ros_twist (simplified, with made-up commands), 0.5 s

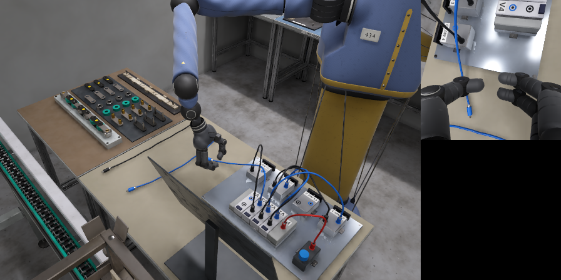R 553 -523 108, -4 40 -91, 93 -31 -18, 22, tips 0 -23 159, 15 21 160, -15 22 160. Base. Camera 1529 -246 1087, -73 -23 -65, -31 95 2

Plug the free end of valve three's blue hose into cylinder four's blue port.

twist: {linear: {x: -0.159, y: -0.136, z: -0.040}, angular: {x: -0.58, y: -0.04, z: 0.22}}
gripper: {position: 0.023}
thumb: {thumb_x: 0.000, thumb_y: 0.000, thumb_z: 0.000}
index: {index_x: 0.000, index_y: 0.000, index_z: 0.000}
middle: {middle_x: 0.000, middle_y: 0.000, middle_z: 0.000}
cmd_vel: {linear: {x: 0.000, y: 0.000}, angular: {z: 0.000}}
